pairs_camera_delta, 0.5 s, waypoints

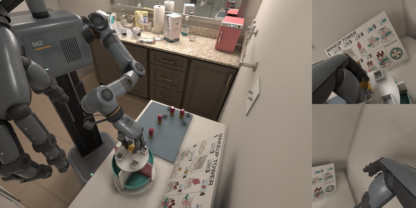R -146 34 239, 12 60 79, 24 76 -61, 96, tips 17 -13 122, 29 106 123, 6 107 125, -18 107 121. L -93 167 613, -4 80 60, -95 -20 22, 17, tips 15 -28 123, 25 -61 125, 6 -63 124, -14 -42 56. Camera 769, 3 -74 -68

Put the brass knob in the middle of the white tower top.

R: position x=+0 y=+0 z=+0 | L: position x=-1 y=+14 z=+12 rotation rx=-0.3 ry=+4.9 rz=+4.5 grip=-15 thumb thumb_x=+7 thumb_y=-37 thumb_z=-17 index index_x=-2 index_y=+22 index_z=-10 middle middle_x=+0 middle_y=+17 middle_z=-8 ring ring_x=+0 ring_y=-1 ring_z=+0
